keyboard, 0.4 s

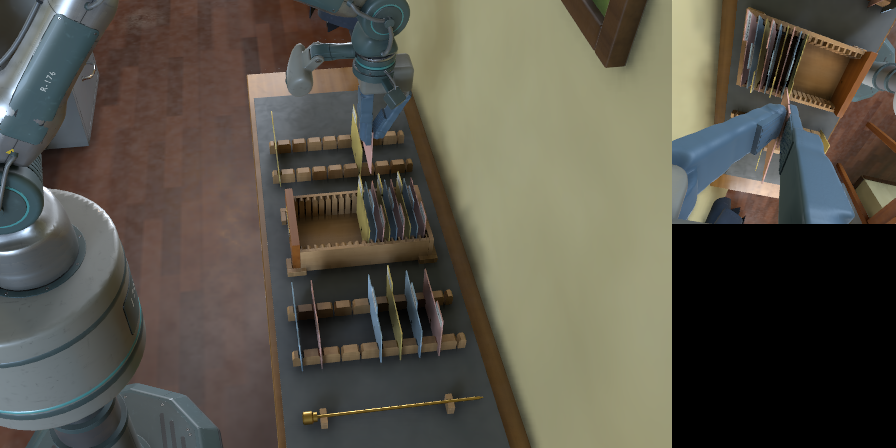R 63 817 979, -1 100 3, -99 -1 -13, 1. Base. Camera 1041, 0 73 69, 100 -1 0

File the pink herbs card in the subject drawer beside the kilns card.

> a13 f38 s70 i1 x1
